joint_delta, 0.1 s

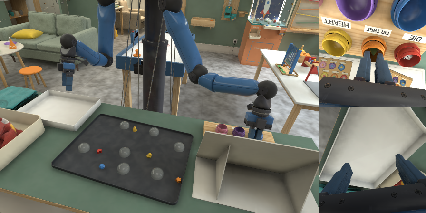R joints -10 5 125 0 -112 35, 478 -145 134, 31 5 -95, 39 90 18, 94. L joints 78 31 74 15 -94 -55, 259 762 68, 29 11 -95, -34 94 0, 15. Torso joints 665. Base. Camera 994 745 625, -71 -44 -55, -55 84 4

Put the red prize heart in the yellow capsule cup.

L499503524500475508511 B500500500
